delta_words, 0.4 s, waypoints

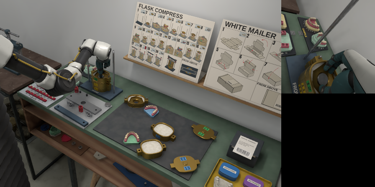R -181 823 1290, 0 100 0, -14 0 99, 34, tips 15 22 125, 24 71 125, 6 72 126, -10 41 62, -22 40 56. Base. Camera 934, 3 59 80, 100 -5 0

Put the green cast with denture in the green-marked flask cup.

R left 8 up 28 near 16 cw 8 close 1t500501500i500500500m500499500r500499503l500500502 B500500500
